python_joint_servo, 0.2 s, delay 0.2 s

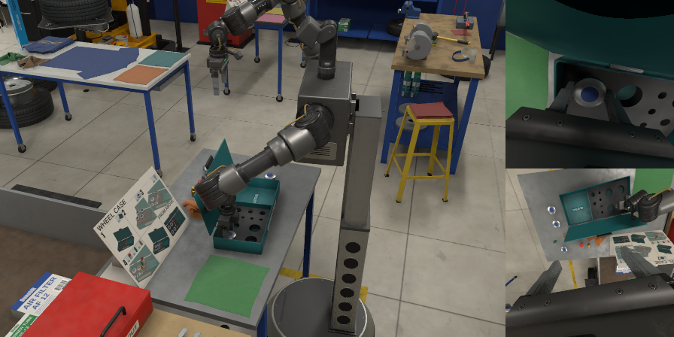R joints 157 -4 -137 97 -26 60 -161, 455 -29 1428, 0 0 -100, 0 100 0, 110. L joints 64 31 -106 104 -65 -29 156, 388 214 883, 0 0 -100, -7 -100 0, 56. Torso joints 931. Base. Camera -18 1654 2168, 17 -82 -54, -98 -19 -2
right.servo_j([2.732, -0.077, -2.385, 1.694, -0.461, 1.047, -2.816])
right.gripper.move(0.110)
left.servo_j([1.112, 0.549, -1.857, 1.823, -1.140, -0.504, 2.725])
left.gripper.move(0.056)
torso.move(0.931)
base.move(0.000, 0.000, 0.000)

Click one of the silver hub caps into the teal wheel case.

right.servo_j([2.730, -0.078, -2.387, 1.690, -0.461, 1.050, -2.818])
left.servo_j([1.107, 0.546, -1.852, 1.812, -1.140, -0.504, 2.742])
left.gripper.move(0.046)
